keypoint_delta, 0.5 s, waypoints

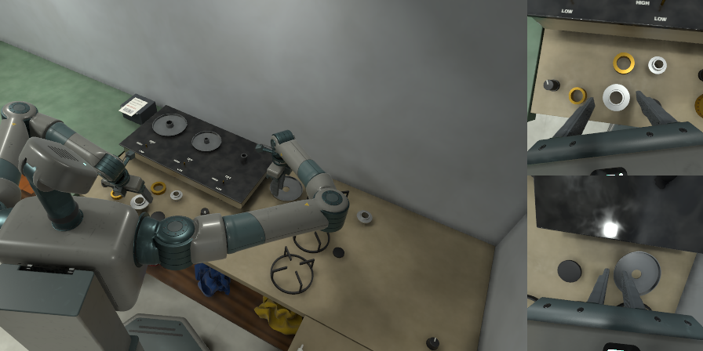R 106 1193 990, 0 100 1, 49 0 87, 28. L -431 1195 939, 8 95 30, 97 0 -24, 98. Base. Camera 2116, 3 75 66, 100 -4 0

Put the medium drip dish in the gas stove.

R507527493500499499500499499 L500500500 B500500500
